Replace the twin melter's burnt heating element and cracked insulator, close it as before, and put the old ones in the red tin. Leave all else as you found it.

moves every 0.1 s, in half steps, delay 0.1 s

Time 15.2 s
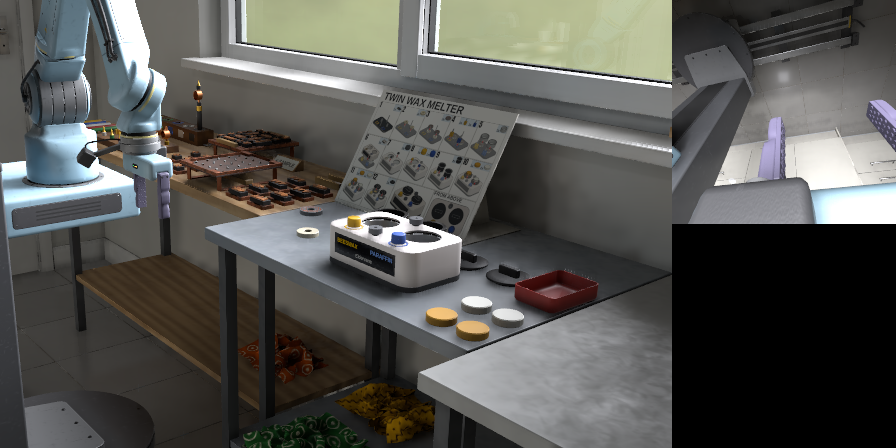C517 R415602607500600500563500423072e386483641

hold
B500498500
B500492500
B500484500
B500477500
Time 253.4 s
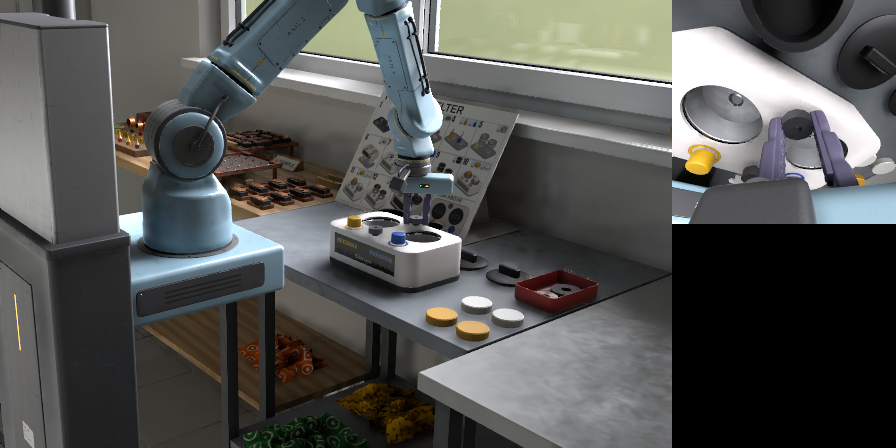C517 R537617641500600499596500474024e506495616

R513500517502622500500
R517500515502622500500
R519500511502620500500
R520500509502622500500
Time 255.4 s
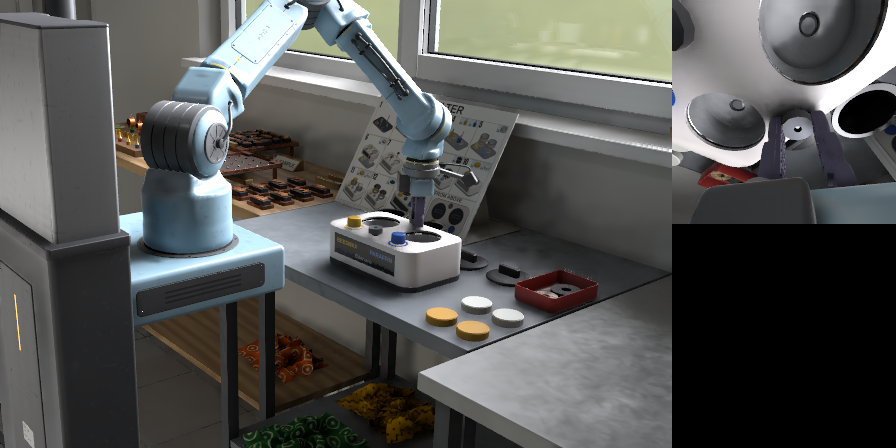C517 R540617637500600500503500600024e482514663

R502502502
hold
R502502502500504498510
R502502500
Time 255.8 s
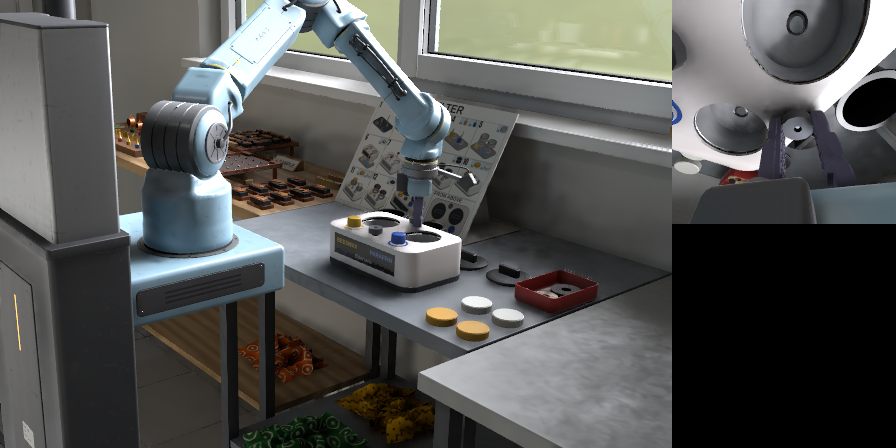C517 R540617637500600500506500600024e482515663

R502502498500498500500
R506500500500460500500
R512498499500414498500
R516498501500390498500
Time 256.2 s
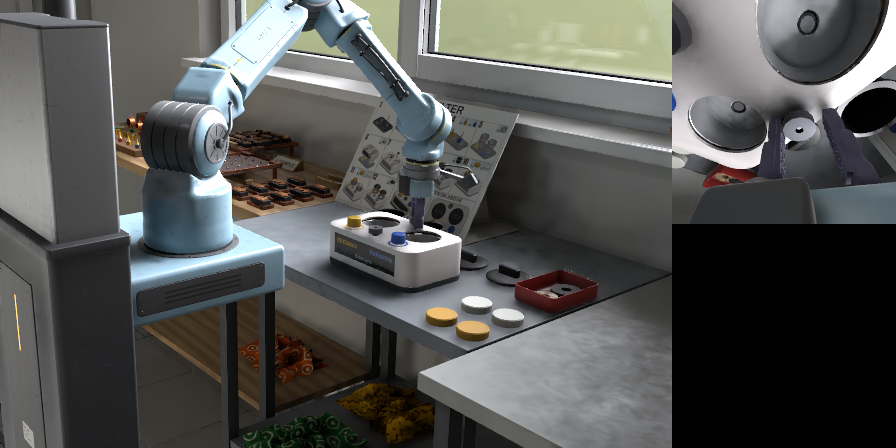C517 R541618637499600500485500599034e483514662

R516498505500382498500
R513498511500380498500
R509498514500382498500
R507500516500382500500
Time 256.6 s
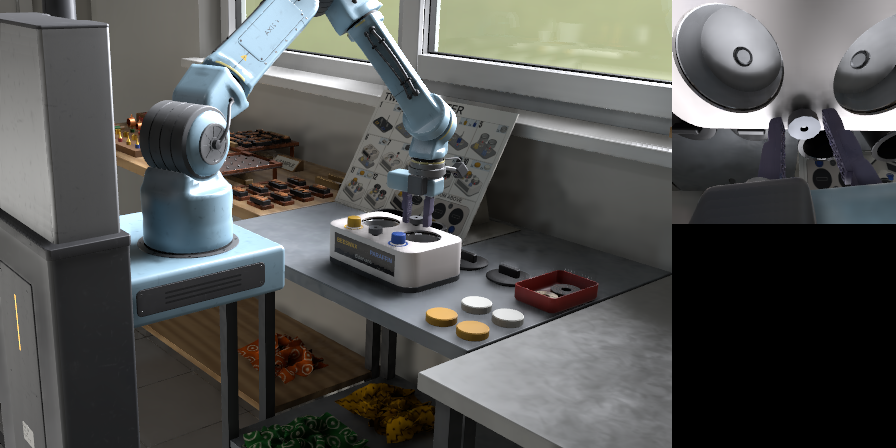C517 R544617638500600500414500552034e489507653

R503500516500380500500
R499500516500382498500
R495498516500382498500
R493500514498382500500
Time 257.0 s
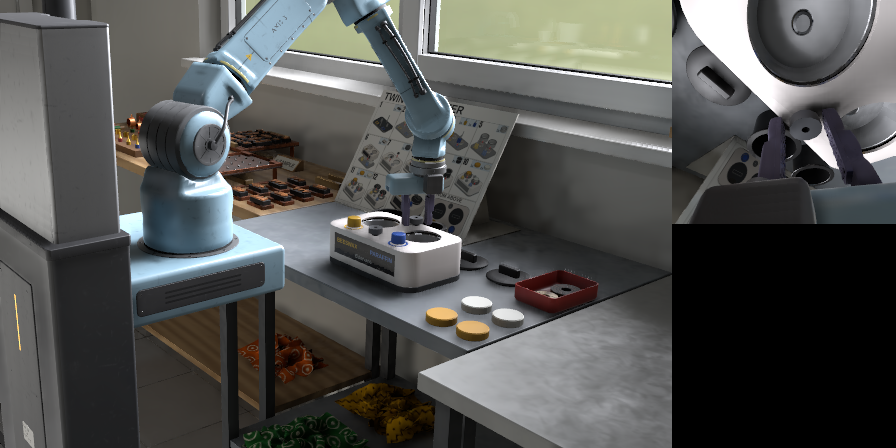C517 R544617642500600500406501465034e494502643

R491500512498382500500
R486500511500382500500
R484500507500382500500
R484500503500380498500
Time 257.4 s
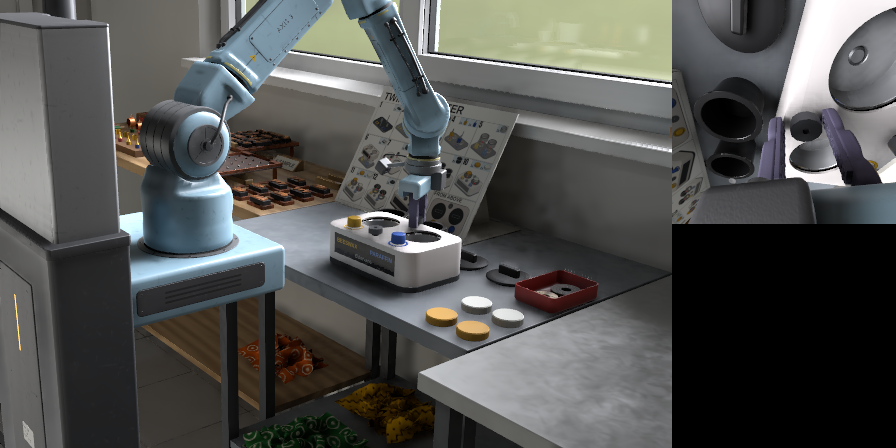C517 R542617644500600500468500405034e497498635

R482500499500380498500
R484498495500382500500
R486500491500382500500
R487502489500382500500
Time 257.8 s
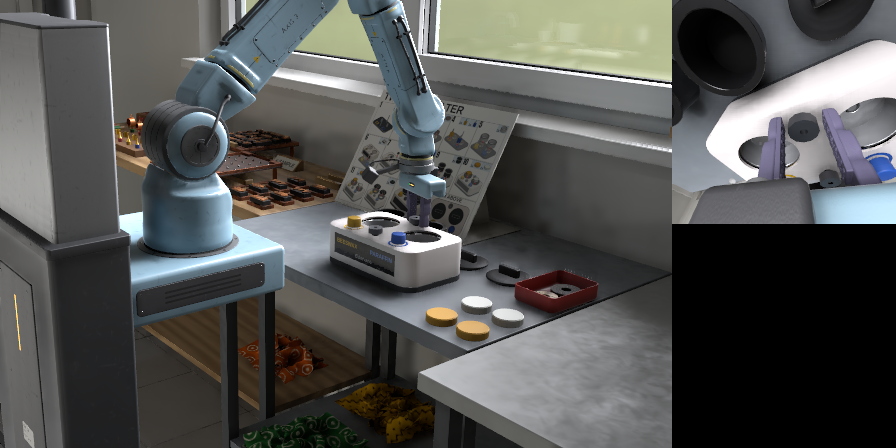C517 R538617644500600500555500416034e501496627

R489500486500382500500
R493500484500382498500
R497500484500382498500
R501500484500380500500
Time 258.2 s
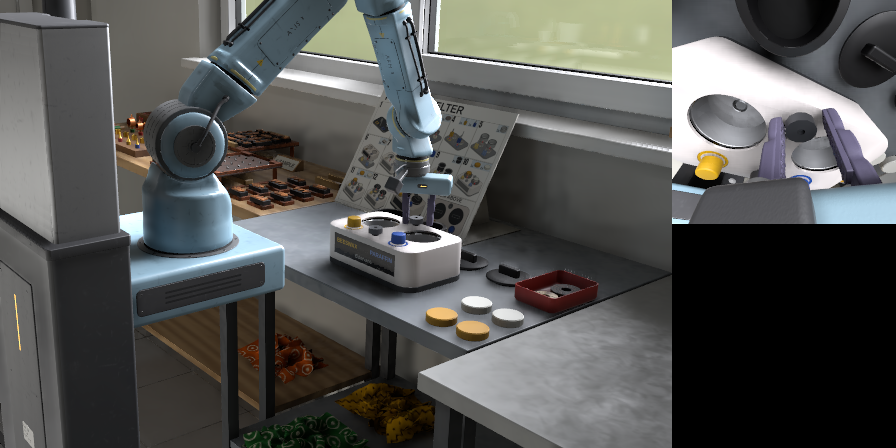C517 R536617641500600500600500490034e505495617

R505500484500382500500
R509500484500380500500
R511500487500382500500
R514500491500384498500
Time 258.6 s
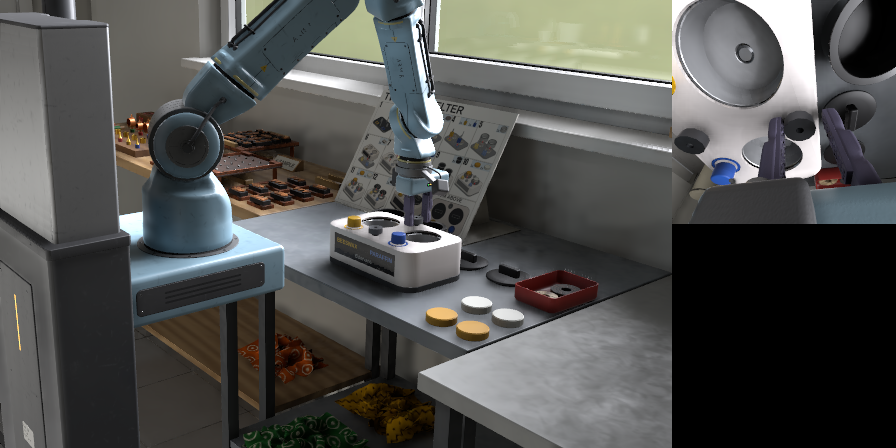C517 R537617638500600500570500572034e510496607

R516500493500386498500
R516500497500388500500
R514502501500390502500e530528453
R510502506500416500484e530530453
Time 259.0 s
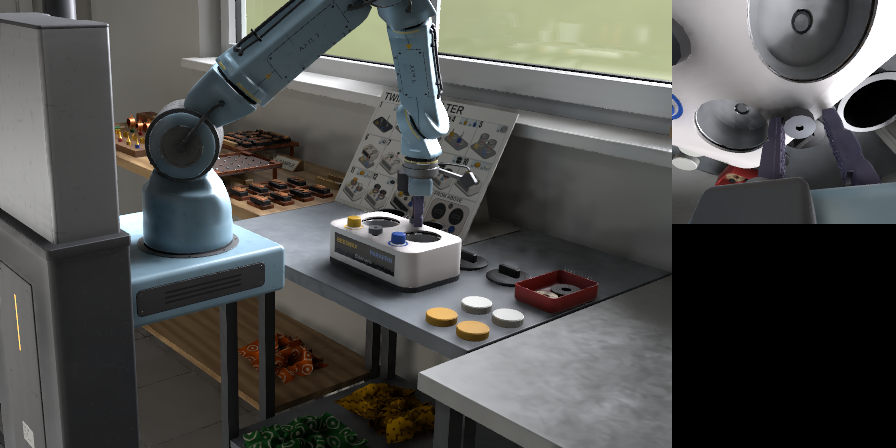C517 R541617637500600500481500598034e517501594

R504500506500460500500
hold
hold
hold
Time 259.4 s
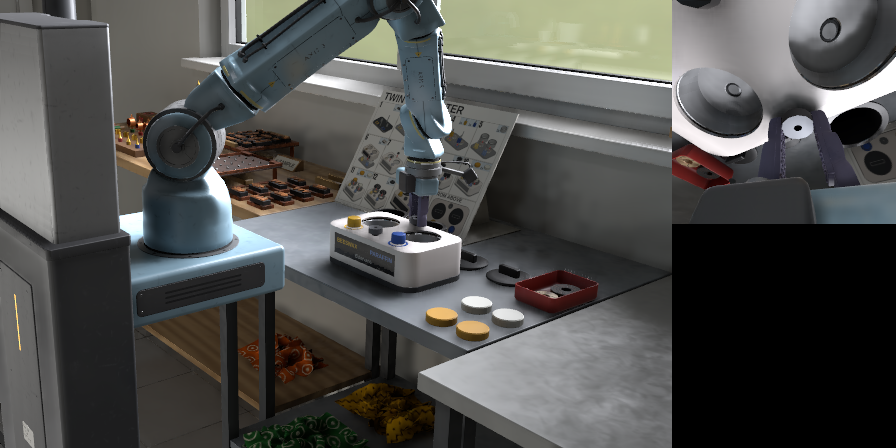C517 R541617638500600500464500593024e519504591

hold
R494500500500546500492e483482529
R490500500500590500500
R488500503500608500500
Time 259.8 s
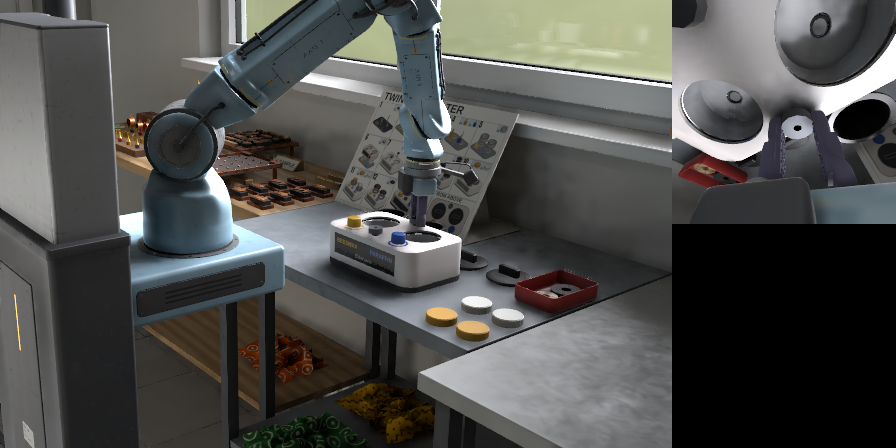C517 R541617638500600500486500599024e518502593

R488500505500612500500
R488500509500614500500
R489500513500614500500
R491500514500614500500
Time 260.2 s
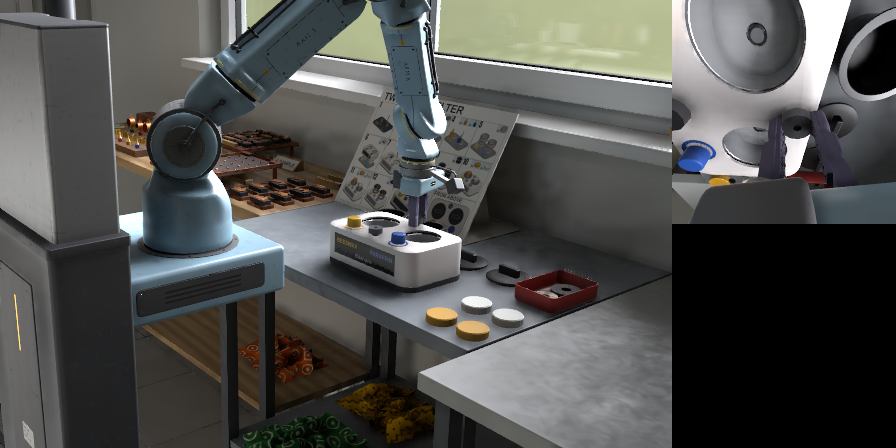C517 R538617638500600500564500577024e513498602

R495500516500612500500
R497500518502612500500
R501500520502612500500
R505500520502614500500
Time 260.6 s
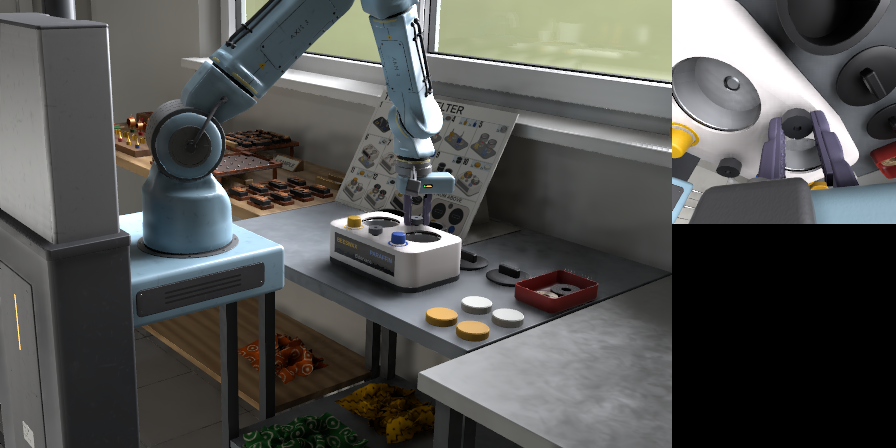C517 R537617640500600500600500504024e508495611

R507500520502614500500
R511500520502612500500
R515500517502612500500
R517500515502610500500
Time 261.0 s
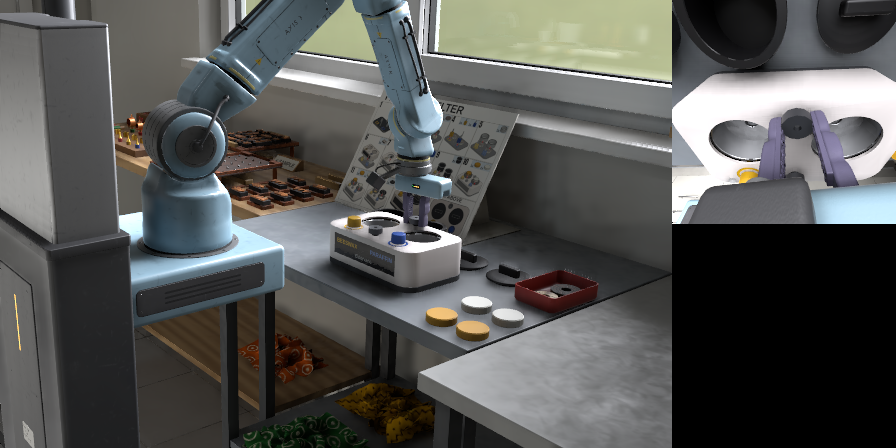C517 R537617642500600499561500420024e503495622

R519500511502610500500
R520500509502612500500
R520500505502612500500
R522500501502614500500
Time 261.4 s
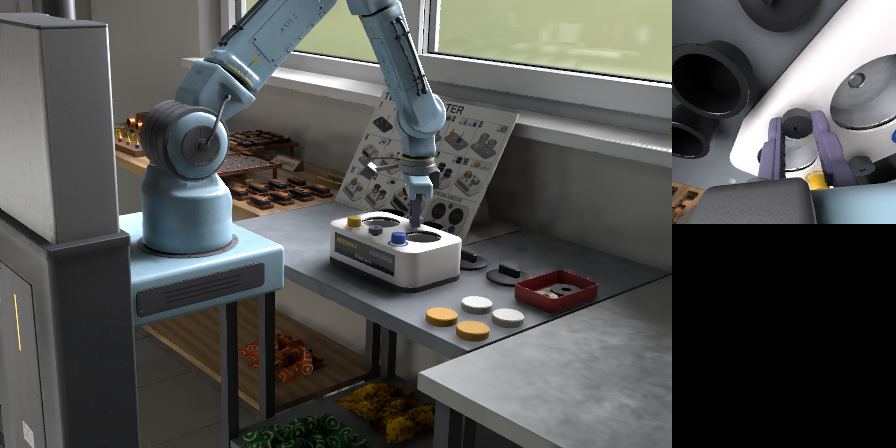C517 R540617643499600500482500402024e499497630

R520500497500614500500
R518502495500612500500
R518502491500612498500
R514502489500614500500
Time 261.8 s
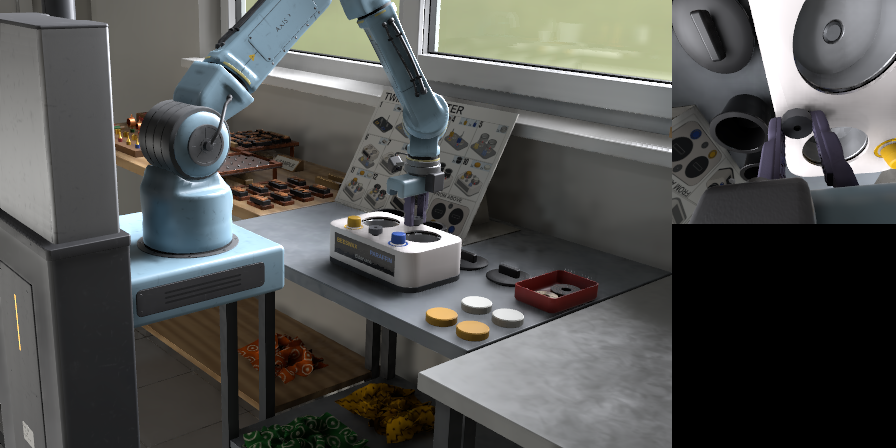C517 R542617643499600500421500439024e497498636

R511502487500612500500
R507502488500592500500
R506502490500572500500
R504502492500560500500
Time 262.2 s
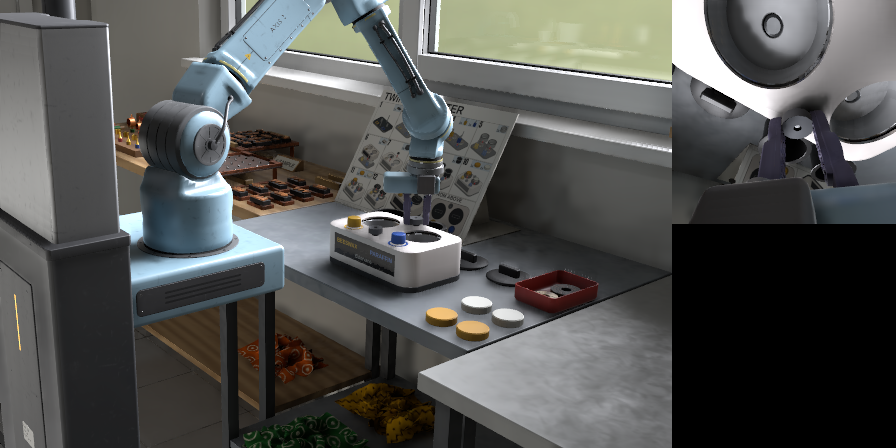C517 R543617641500600501400500508024e493501644

R504502492500556500500
R502502492500556500500
R502502492500556500500
R500502492500556502500
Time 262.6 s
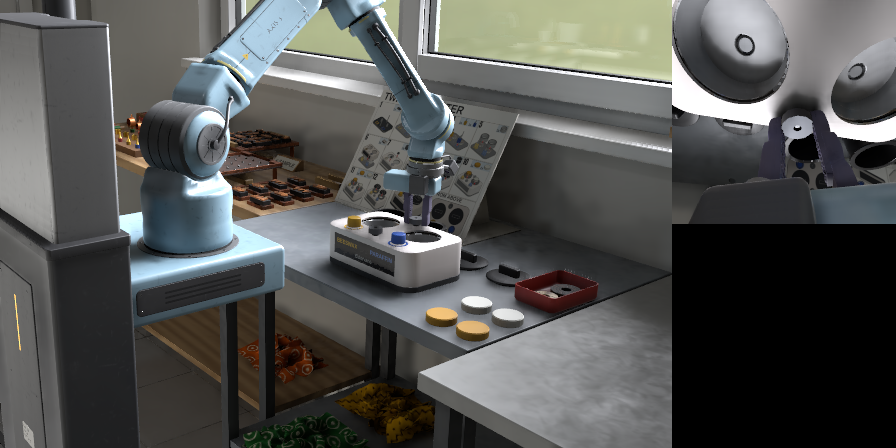C517 R543617639500600501412500548024e491504648

R500502492500556502500
R498502494500556500500
R498502494500556500500
R496502494500556500500
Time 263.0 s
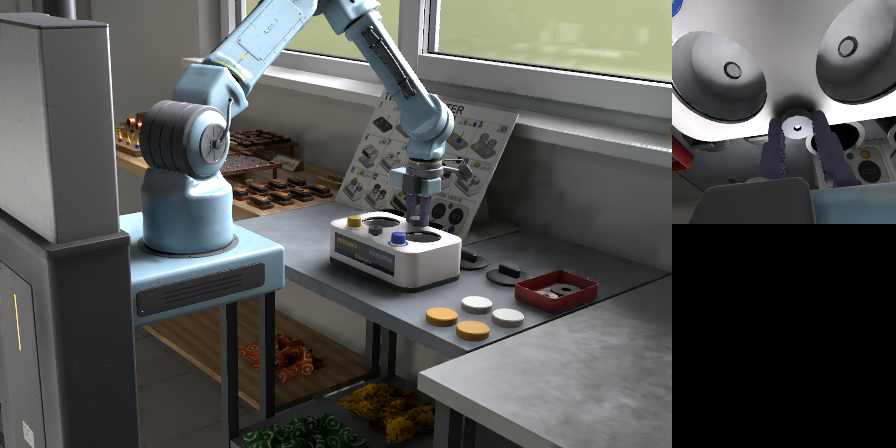C517 R542617638500600500439500579024e488506653

R496502496500556500500
R496502496500556502500
R494502498500556502500
R494502498500556500500
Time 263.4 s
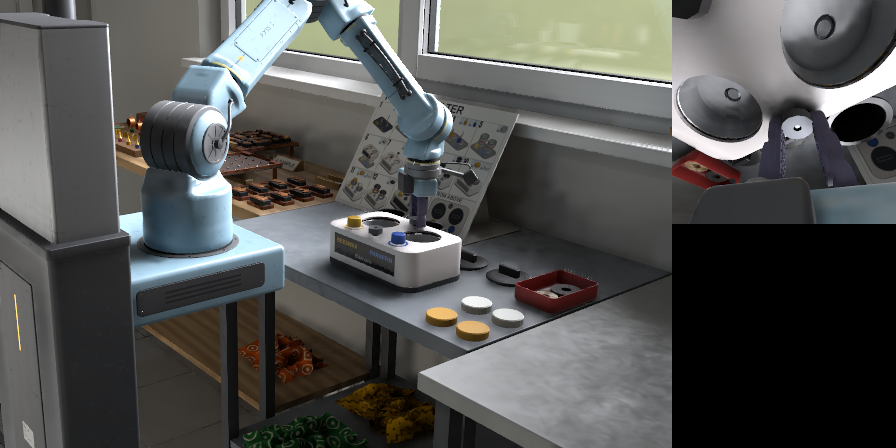C517 R541617637500600500476500597024e485510658

R494502500500554500500
R496502500500536500500
hold
hold
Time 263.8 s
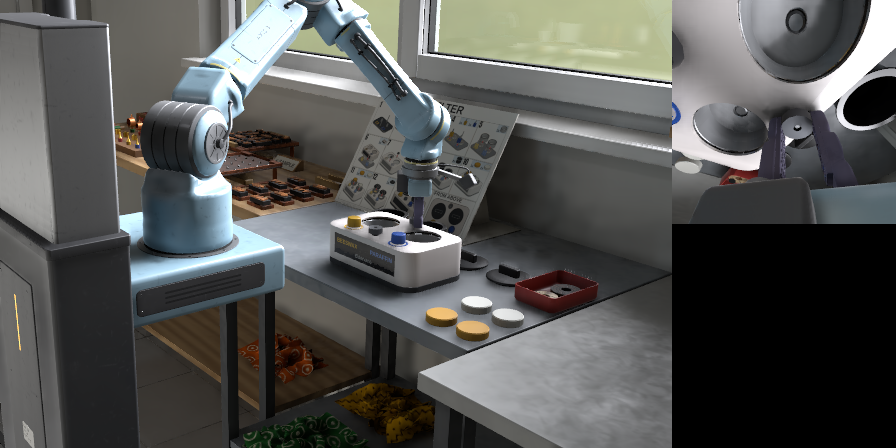C517 R540617637500600500507500600024e483513662

R500502500500500500510
R500502498500492500500
R506502498500456500500
R510500500500418500500
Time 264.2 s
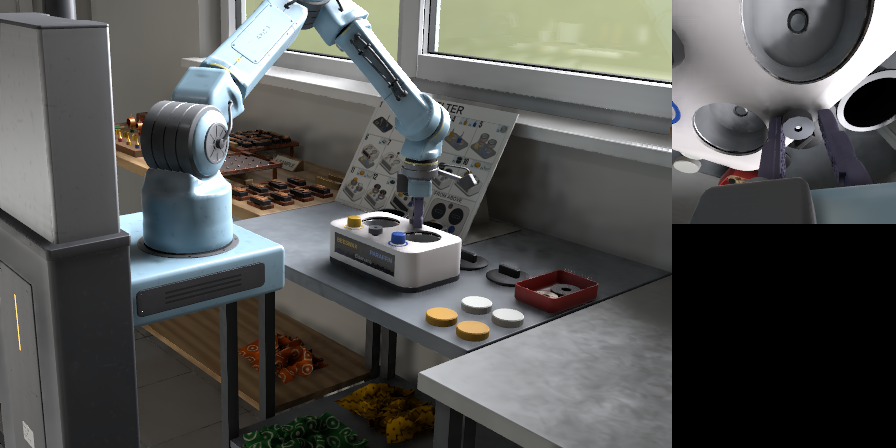C517 R540618637500600500501500600034e483513662

R514498501500398500500
R514498503500394498500
R512498507500396498500
R509500512500396500500
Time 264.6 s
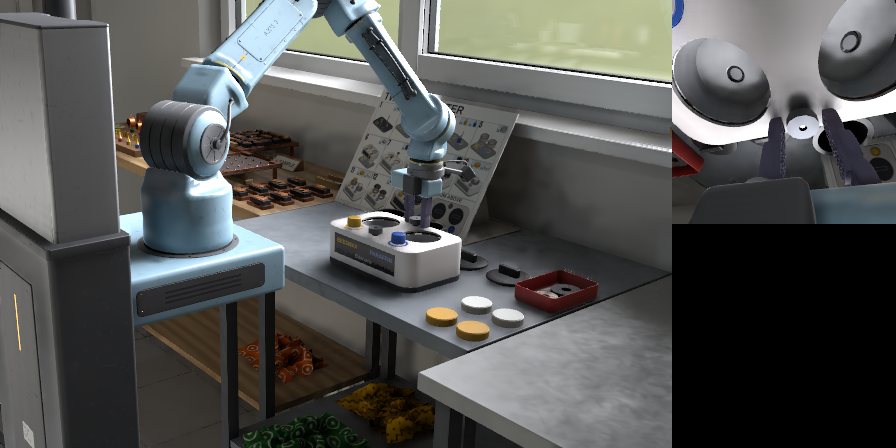C517 R543618637500600500433500574034e488507654

R507500514500396500500
R505498514500396500500
R501498514500396500500
R499500514500396498500
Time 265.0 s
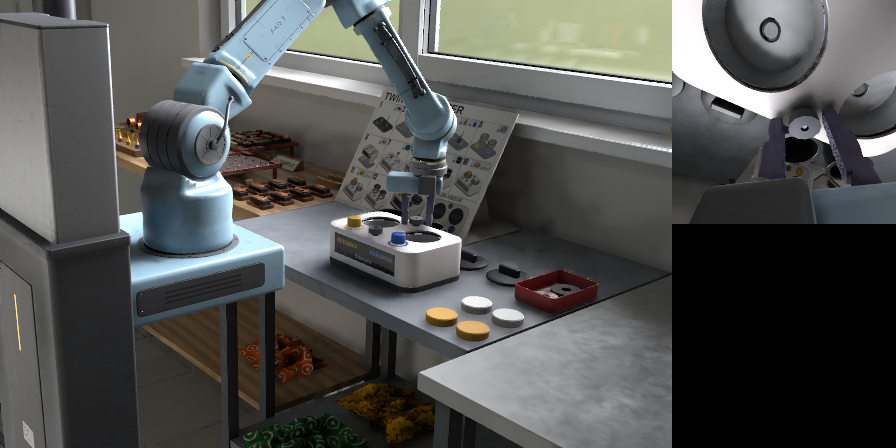C517 R544617640500600500400500504034e493503645

R495500512500398498500
R492500510500404500484
R494500504500442500500
R496500500500480500500
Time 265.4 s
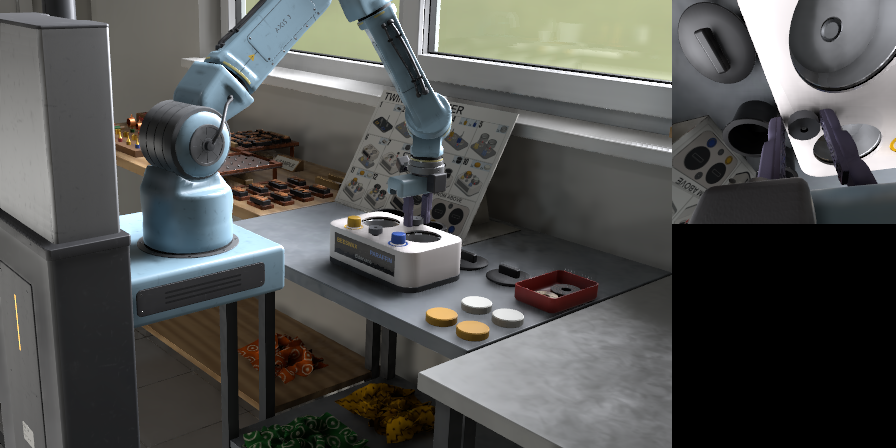C517 R543618643500600500424500436028e497499637

R500500500
hold
hold
R506500502500524498500
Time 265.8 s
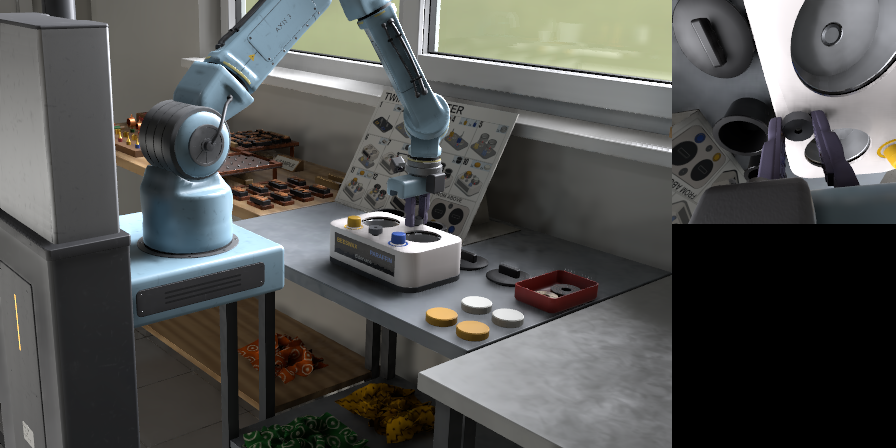C517 R542618642499600500425500434024e497499637

R508500500500546498492
R508500498500554500500
R508500498500554500500
R506500498500556500500
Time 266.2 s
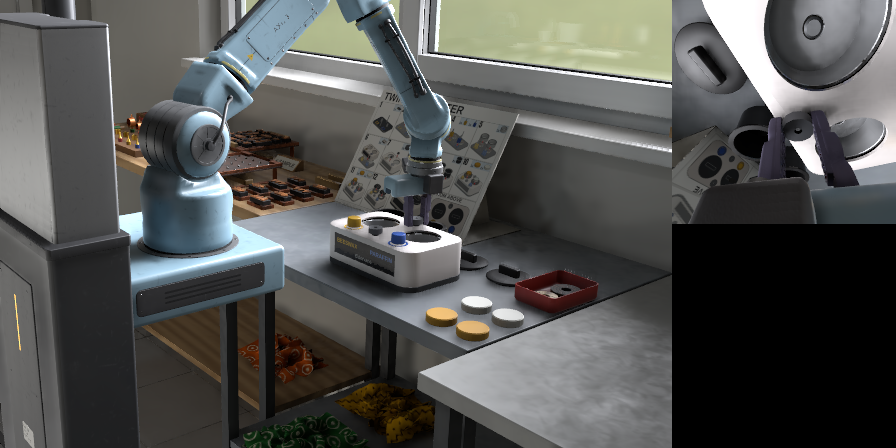C517 R542618641500600500409500459024e495500639

R506500498500556500500
R506500498500556500500
R506500496500556500500
R506500496500556500500
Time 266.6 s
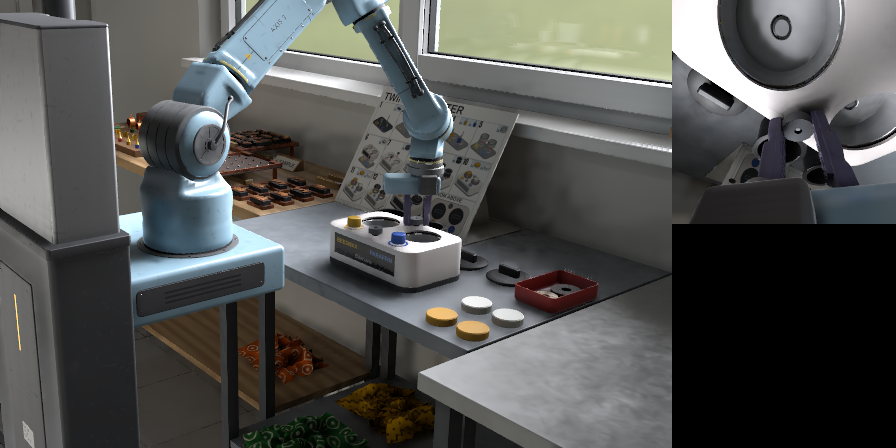C517 R543618640500600500400500497024e493501643

R504500496500556500500
R504500498500556500500
R504500498500556500500
R500500500500498500500
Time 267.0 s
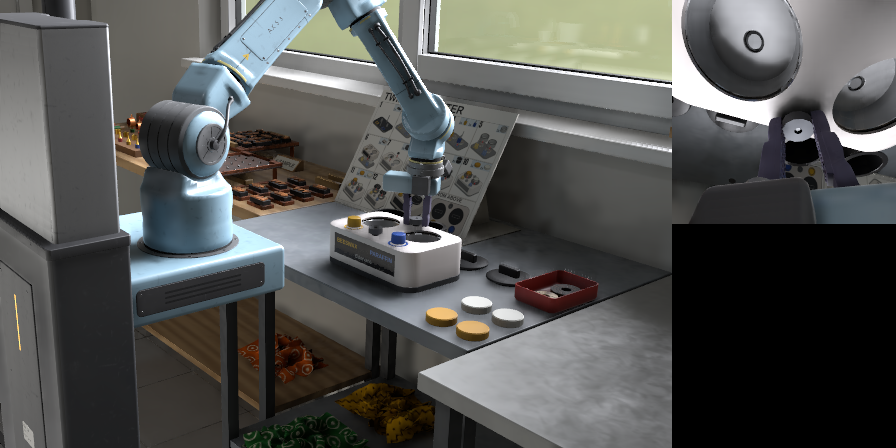C517 R542618639499600500406500534024e491503648

hold
hold
hold
hold
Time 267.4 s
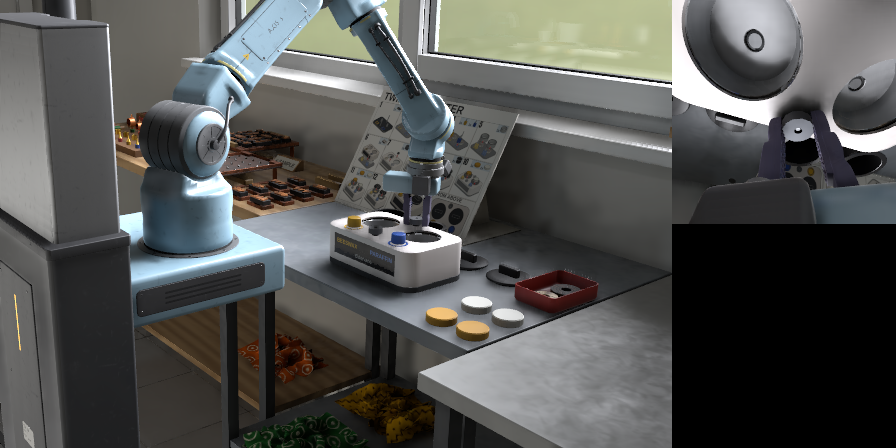C517 R543618639500600500404500529024e491503648

R502500498500528500500
R504500496500554500500
R504500498500544500500
hold
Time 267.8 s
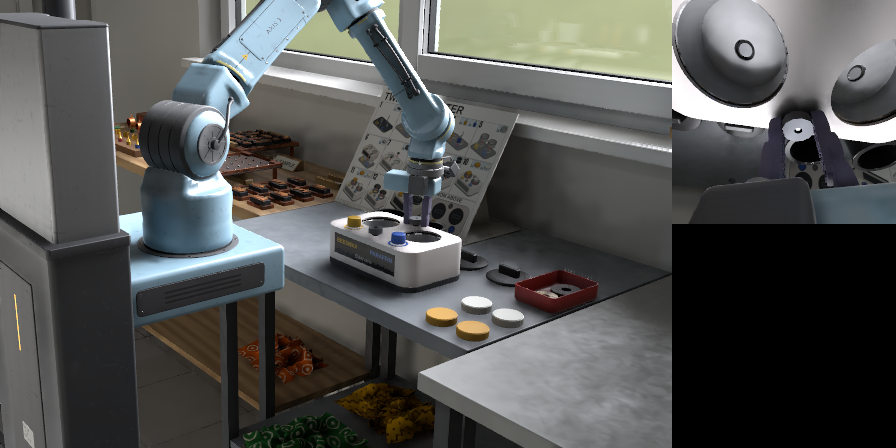C517 R542618639499600500413500549024e490505650

hold
R500500500500500500500
hold
hold
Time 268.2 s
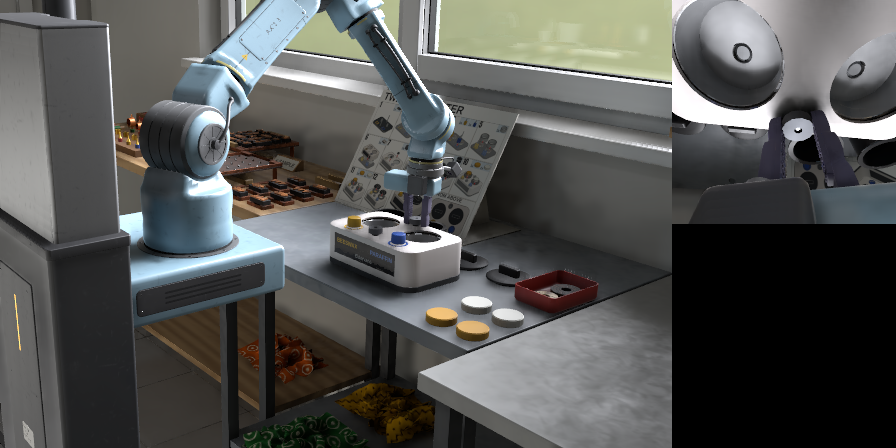C517 R542618639499600500414500551024e490505650

hold
R502500500500504500510
R504498500502506498508
R504498500
R504496498500502500500
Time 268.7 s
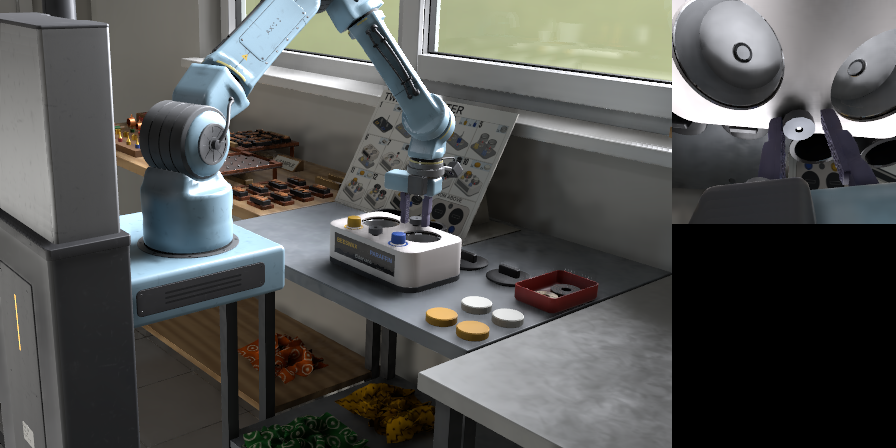C517 R543618639500600500415500552034e490505650

R504480500
R504458498500500500528
R502430498
R500412500
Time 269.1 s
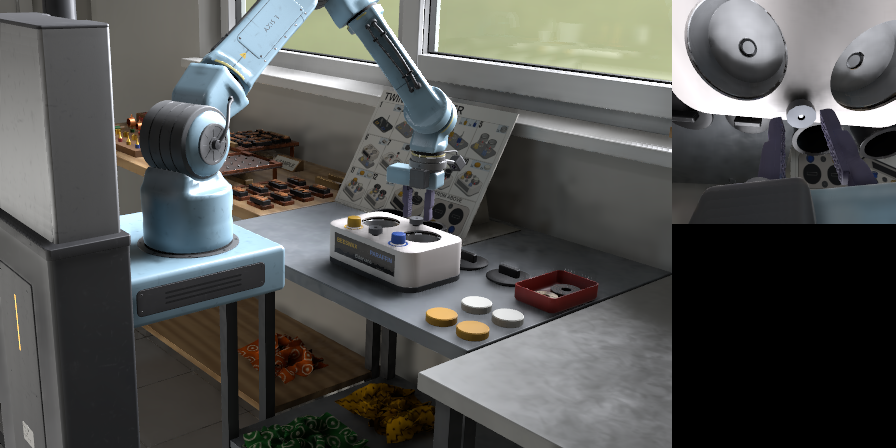C517 R544613638500600500415500553034e488503649

R498408500
R498418500
R500444500
R500470500
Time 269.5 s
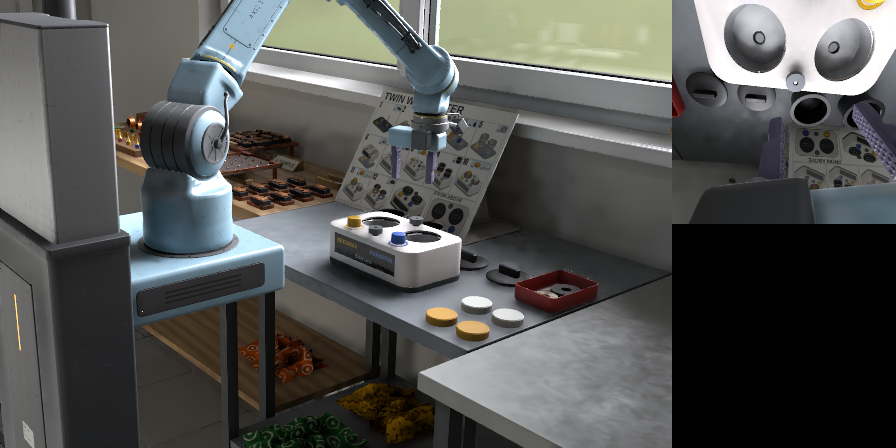C517 R543594638500600500415500553060e479493645

R500488500
hold
hold
hold
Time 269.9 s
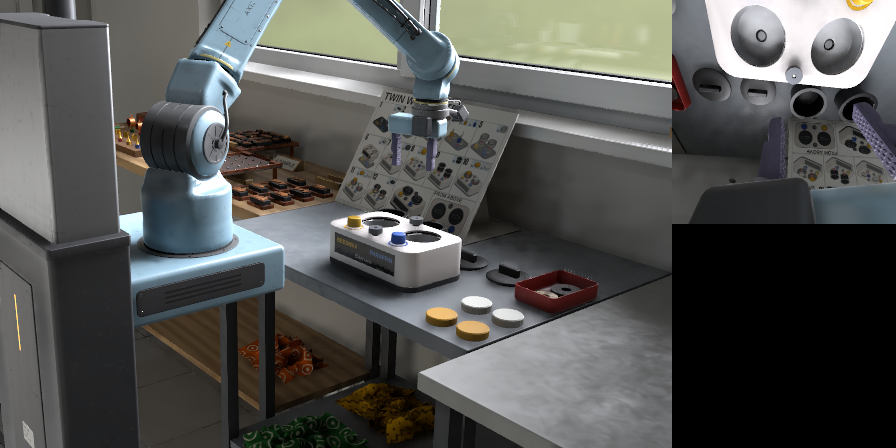C517 R543590638500600500415500553060e477491643

hold
hold
hold
hold
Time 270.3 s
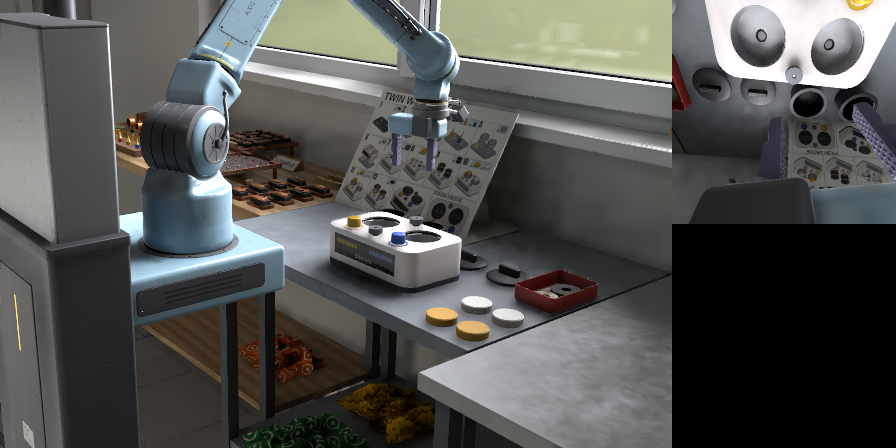C517 R543590638500600500415500553060e477491643

hold
hold
hold
hold
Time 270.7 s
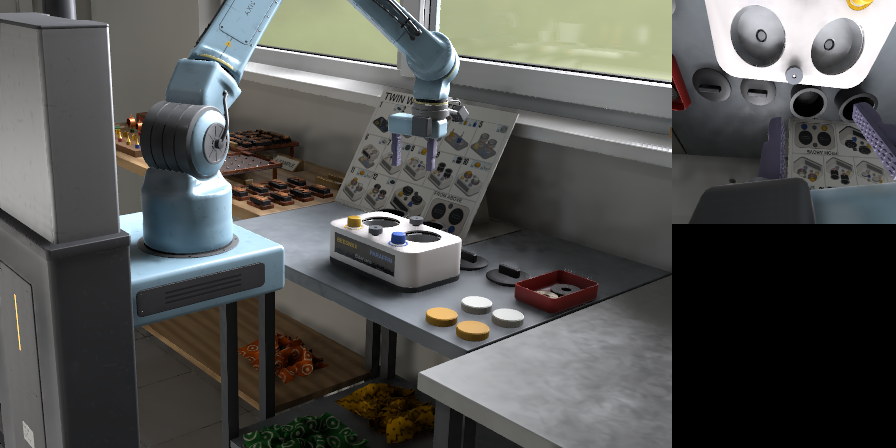C517 R543590638500600500415500553060e477491643

done
